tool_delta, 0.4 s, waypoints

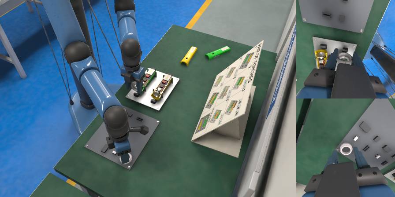R -114 886 498, 0 100 0, -34 0 94, 52. L -81 864 817, 0 100 0, -88 0 48, 47. Base. Camera 940, -2 75 66, 100 2 0

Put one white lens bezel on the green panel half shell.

R494500513 L496500506500500500494 B500500500
